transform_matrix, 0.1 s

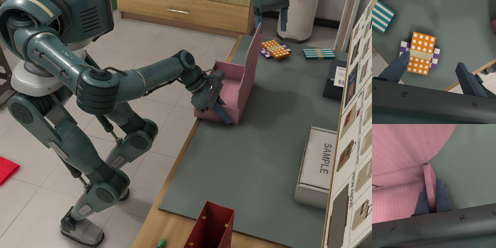R 558 -99 31, 68 1 -73, 1 -100 -1, 9. L 595 292 107, 18 -20 -96, -72 -70 1, 84. Base. Camera 754 -1030 851, -25 70 -67, 94 33 0
right matrix: 0.731 0.013 0.682 0.558 0.006 -1.000 0.014 -0.099 0.682 -0.006 -0.731 0.031; gripper: 0.009
left matrix: 0.674 -0.717 0.178 0.595 -0.689 -0.697 -0.197 0.292 0.265 0.010 -0.964 0.107; gripper: 0.084
base: 0.000 0.000 0.000

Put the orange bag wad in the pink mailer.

right matrix: 0.715 0.008 0.699 0.560 0.002 -1.000 0.010 -0.101 0.699 -0.006 -0.715 0.020; gripper: 0.004
left matrix: 0.664 -0.726 0.178 0.603 -0.701 -0.687 -0.189 0.310 0.260 0.000 -0.966 0.096
